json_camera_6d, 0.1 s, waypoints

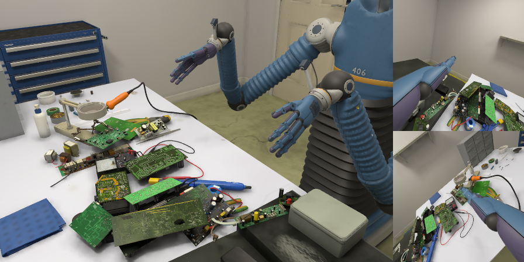R 14 -227 1197, -2 78 -62, -90 26 35, 31, tips 63 120 84, 27 161 111, 4 172 117, -18 163 112. L 182 -14 850, -85 37 37, 20 -44 88, 32, tips 62 -120 84, 27 -161 111, 4 -172 117, -18 -163 112. Camera 666, -3 -88 -48
{"right": {"position": [0.014, -0.227, 1.197], "rotation": [-0.436, -0.567, -0.699, -0.900, 0.260, 0.350], "gripper": 0.031, "thumb": [0.063, 0.120, 0.084], "index": [0.027, 0.161, 0.111], "middle": [0.004, 0.172, 0.117], "ring": [-0.018, 0.163, 0.112]}, "left": {"position": [0.182, -0.014, 0.850], "rotation": [-0.491, -0.819, -0.298, 0.196, -0.437, 0.878], "gripper": 0.032, "thumb": [0.062, -0.120, 0.084], "index": [0.027, -0.161, 0.111], "middle": [0.004, -0.172, 0.117], "ring": [-0.018, -0.163, 0.112]}}

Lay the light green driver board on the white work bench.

{"right": {"position": [0.005, -0.194, 1.158], "rotation": [-0.443, -0.565, -0.696, -0.896, 0.267, 0.354], "gripper": 0.032, "thumb": [0.062, 0.120, 0.084], "index": [0.027, 0.161, 0.111], "middle": [0.004, 0.172, 0.118], "ring": [-0.018, 0.163, 0.112]}, "left": {"position": [0.142, -0.023, 0.868], "rotation": [-0.557, -0.758, -0.341, 0.167, -0.504, 0.847], "gripper": 0.032, "thumb": [0.062, -0.120, 0.084], "index": [0.027, -0.161, 0.111], "middle": [0.004, -0.172, 0.118], "ring": [-0.018, -0.163, 0.112]}}
